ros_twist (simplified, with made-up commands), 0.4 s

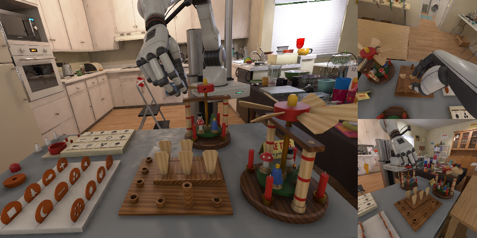R 637 -360 274, 11 38 -92, 82 -55 -12, 20, tips 21 46 177, 34 87 178, 9 87 178, -14 57 94, -30 55 85. Base. Camera 1154 -481 371, -92 19 -35, 23 97 -8

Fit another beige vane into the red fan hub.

twist: {linear: {x: 0.038, y: -0.002, z: -0.249}, angular: {x: -0.79, y: 0.13, z: 0.63}}
gripper: {position: 0.020}
thumb: {thumb_x: 0.000, thumb_y: 0.000, thumb_z: 0.000}
index: {index_x: 0.000, index_y: 0.000, index_z: 0.000}
middle: {middle_x: 0.000, middle_y: 0.000, middle_z: 0.000}
ring: {ring_x: 0.000, ring_y: 0.000, ring_z: 0.000}
little: {little_x: 0.000, little_y: 0.000, little_z: 0.000}
cmd_vel: {linear: {x: 0.000, y: 0.000}, angular: {z: 0.000}}
